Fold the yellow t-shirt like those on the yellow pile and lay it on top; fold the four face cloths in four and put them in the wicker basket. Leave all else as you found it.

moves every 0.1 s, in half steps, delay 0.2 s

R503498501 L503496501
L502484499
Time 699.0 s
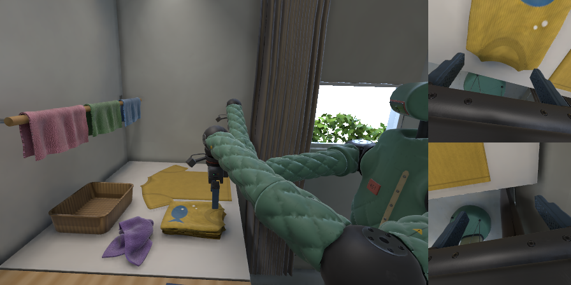C514 R529576557500600500495500600110e546573445 L504590423500600500495500600110e558552310

L502462499501500502500
L502440499499500503500
L504426498500500504500
L502416499500500504500
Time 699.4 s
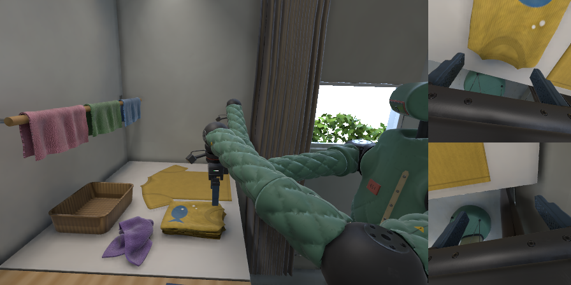C514 R529576557500600500495500600110e546573445 L504586422499600500495500600110e558551310

L503410496500500504500e503458510
L501402497e504442516
L501398497500500504500e514418511
L504394498498500505500e514420515
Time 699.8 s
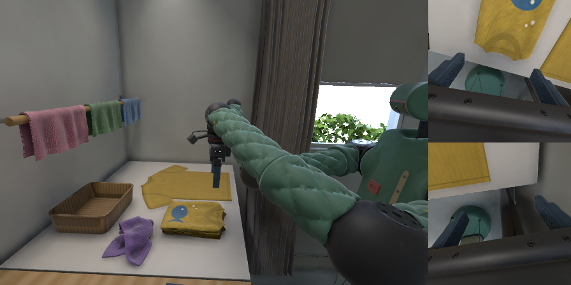C514 R529576557500600500495500600110e546573445 L504569422497600500495500600110e559543311

L503390496498500505500e514430518
L501392497500500504500e521418519
L501388497500500504500e522420518
L503388496500500504500e520430521
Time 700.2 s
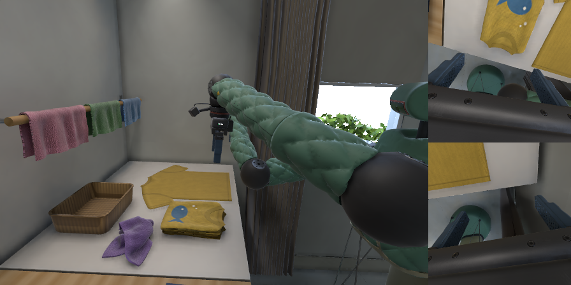C514 R530576557500600500495500600110e546573445 L504548421494600499495500600110e563526313

L503392496500500504500e525428523
L501396497500500504500e525432523
L503398496499500507500e523438527
L502410499e525440528
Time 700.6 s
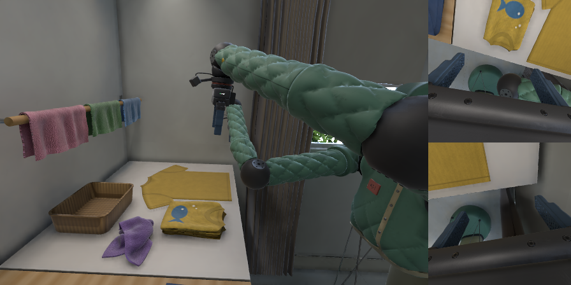C514 R529576557500600500495500600110e546573445 L504526420490600500495500600110e569508315

L501418497500500504500e523446527
L503424496e513464525
L503436496499500503500
L502456499
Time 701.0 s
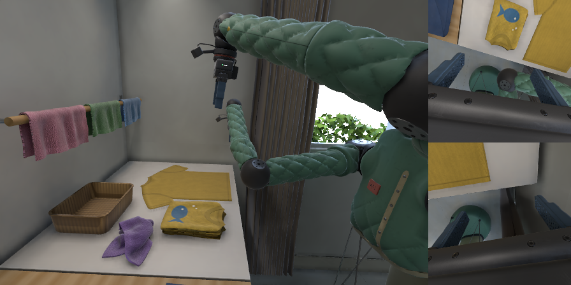C514 R530576557500600500495500600110e546573445 L504505420487599500495500600110e577491320

L503476501
hold
hold
hold
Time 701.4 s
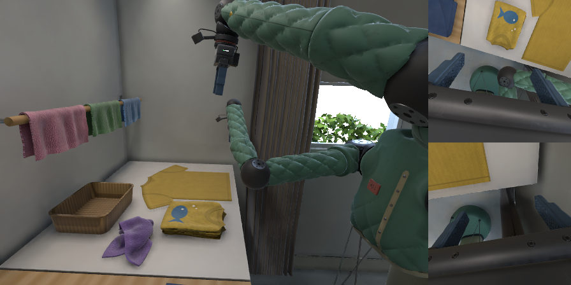C514 R529576557500600500495500600110e546573445 L504500420487599499495500600110e578489322

hold
L504496500
hold
L504496500
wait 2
L507494483499494503500e511490495
L509490464499488503500e528474484
L513482446500482504500e531476473
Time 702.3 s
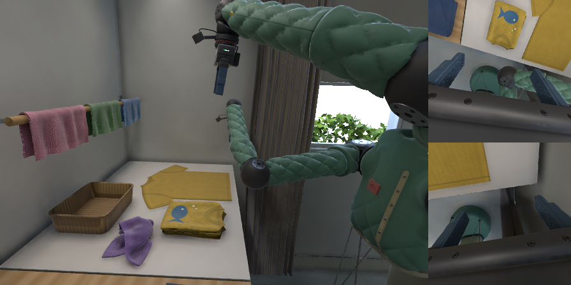C514 R529576557500600500495500600110e546573445 L504500419486599499495500600110e579488321

L513482442500480504500
L513484433498476505500
L514486430497474504500
L516480425497472504500e526498462
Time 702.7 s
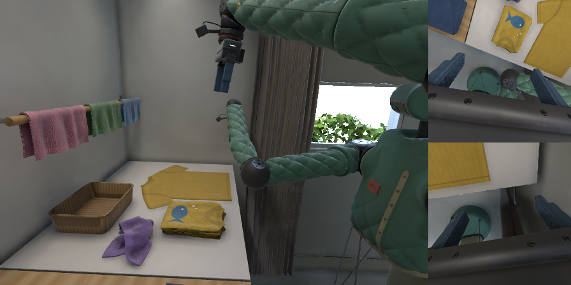C514 R530576557500600500495500600110e546573445 L506497410484599497484500599110e586484315

L517478424496474505500e541480466
L519478418496472506500e553470467
L520476416496470506500e545480466
L519478414496470506500e534496465
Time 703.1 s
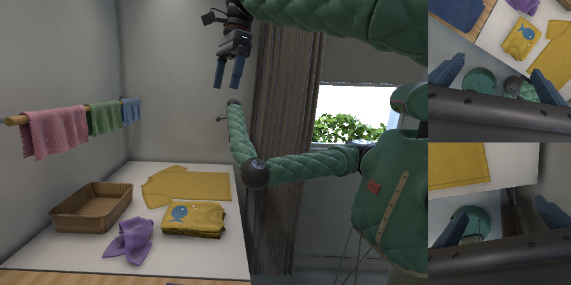C514 R529576557500600500495500600110e546573445 L508495395482598492465502594110e594481306

R500498500 L516480416496470505500e539488471
L516480420497470504500e547478478
L519478423498472505500e543482478
L519478423496472506500
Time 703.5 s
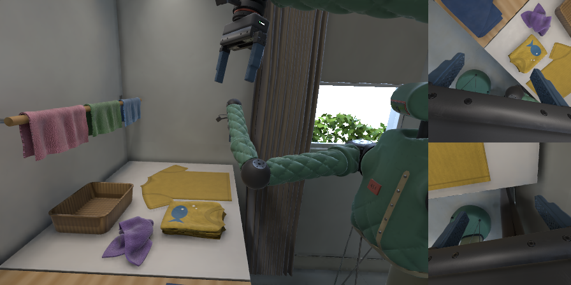C514 R529575556500600500495500600110e546573445 L512491375481597485444502583110e609475297

L517480427496474505500
L514482435497476504500
L513486442497478504500e514504484
L512486449497480504500e512500489
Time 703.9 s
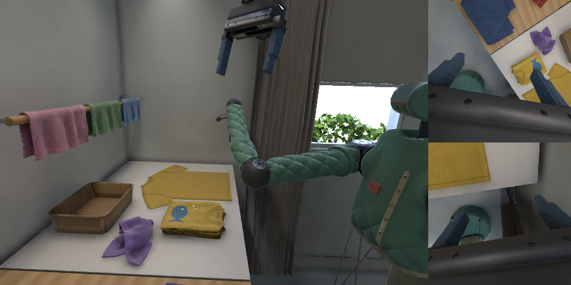C514 R530575556500600500495500600110e546573445 L515487361481596480431501572110e615475292

L513484460497484504500
L509490478
hold
hold
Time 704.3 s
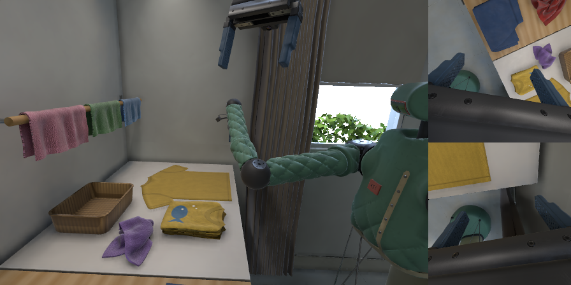C514 R530575556500600500495500600110e546573445 L517485348481595476421500561110e621475287

hold
hold
hold
L505496504
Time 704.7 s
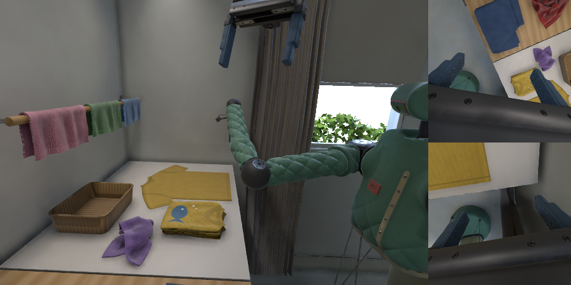C514 R529576557500600500495500600110e546573445 L517485348481595476421500561110e621475287

L503494505
hold
L503496505
hold
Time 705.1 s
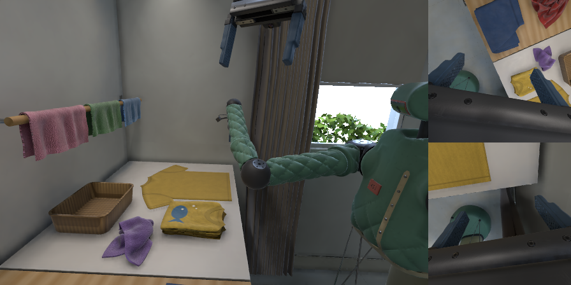C514 R529575556500600500495500600110e546573445 L517484348481595476421500561110e621475287

hold
L507494483496496502500
L510490461493492504500
L512488444491488505500
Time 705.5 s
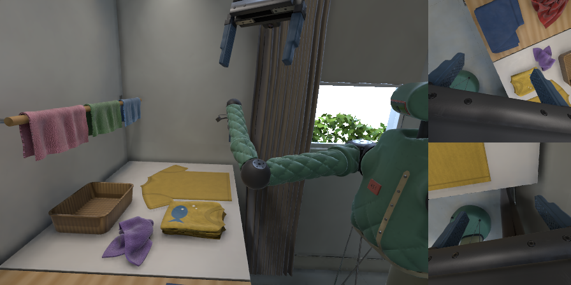C514 R529575556500600500495500600110e546573445 L517484348481595475420500561110e621475287

L514488439488488504500e512502489
L513488433487486505500e516502487
L517484427485486505500e517504485
L517484419486484507500e517508480
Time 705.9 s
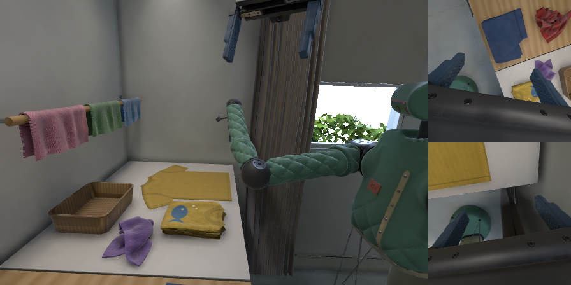C514 R529575556500600500495500600110e546573445 L520482334481592466415502553110e626475283

L518484417486484507500e518508482
L520482411485482505500e518508482
L519482410483482506500e516510483
L518482412483482506500e516510483
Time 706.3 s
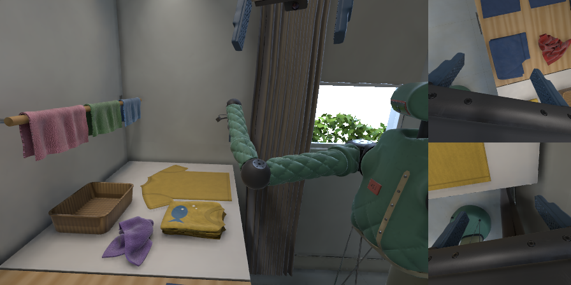C514 R529575556500600500495500600110e546573445 L523480319481588456410503544110e631476279

L520482411483482506500e516510483
L520482411483482506500e517508485
L519482414483484506500e518504486
L519482418485484505500e515504490
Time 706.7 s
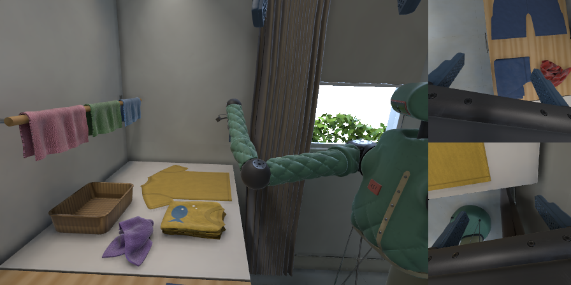C514 R529575556500600500495500600110e546573445 L527477297485581443405503530110e639478273

L519482423485484505500e514502493
L517486431487486505500e510504493
L517484435489488505500e507506492
L514486444489490505500e502506495
